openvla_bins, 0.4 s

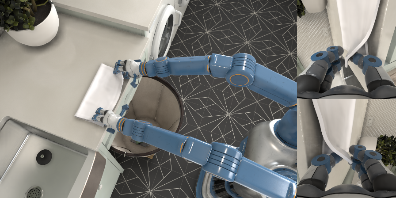R -134 -129 1105, -90 3 43, -40 -45 -80, 9, tips 0 -17 116, 16 14 117, -16 14 118. L -204 79 1010, -82 -19 54, 37 54 76, 9, tips 0 17 115, 16 -15 117, -16 -14 117. Camera 1898, -4 -43 -90

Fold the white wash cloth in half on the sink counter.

128 128 127 128 128 128 44 128 129 128 128 128 127 128 127 127 128 128 127 128 128 128 43 128 127 128 128 128 129 128 129 127
